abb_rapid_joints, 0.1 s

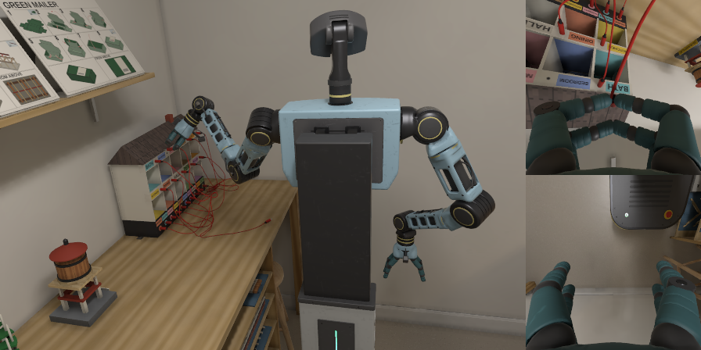R joints -6 32 -44 91 20 -64 -48, 266 -200 728, 0 0 -100, 0 100 0, 112, tips 19 -66 131, 19 66 131, -19 66 131, -19 -66 131. L joints 31 24 44 100 -46 -104 -57, 289 700 1207, -25 67 -70, -94 -34 1, 2, tips 19 8 109, 19 -10 109, -19 -5 107, -19 5 107. Torso joints 861. Base. Camera -1128 -127 1681, 89 28 -36, 27 -96 -8
T_ROB_R: MoveAbsJ [-6.5,32.3,-44.2,90.8,19.6,-64.0,-48.4], vmax, fine, tool0;
T_ROB_R: g_MoveTo 111.7;
T_ROB_R: Set_thumb [18.6,-65.9,131.1];
T_ROB_R: Set_index [18.6,65.7,131.2];
T_ROB_R: Set_middle [-18.6,65.7,131.2];
T_ROB_R: Set_ring [-18.6,-65.7,131.2];
T_ROB_L: MoveAbsJ [31.5,24.3,44.3,99.9,-46.5,-103.6,-56.5], vmax, fine, tool0;
T_ROB_L: g_MoveTo 1.7;
T_ROB_L: Set_thumb [18.6,8.4,108.8];
T_ROB_L: Set_index [18.6,-9.5,109.1];
T_ROB_L: Set_middle [-18.6,-5.0,106.9];
T_ROB_L: Set_ring [-18.6,4.6,107.1];
Set_torso [860.9];
Set_base [0.0,0.0,0.0];

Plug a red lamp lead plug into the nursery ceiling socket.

T_ROB_R: MoveAbsJ [-6.5,32.4,-44.1,90.9,19.6,-64.0,-48.4], vmax, fine, tool0;
T_ROB_L: MoveAbsJ [40.6,26.4,36.5,90.9,-46.3,-102.8,-55.6], vmax, fine, tool0;
T_ROB_L: g_MoveTo 0.0;
T_ROB_L: Set_thumb [18.6,-4.1,98.3];
T_ROB_L: Set_index [18.6,9.0,92.1];
T_ROB_L: Set_middle [-18.6,9.5,93.9];
T_ROB_L: Set_ring [-18.6,-10.4,93.1];
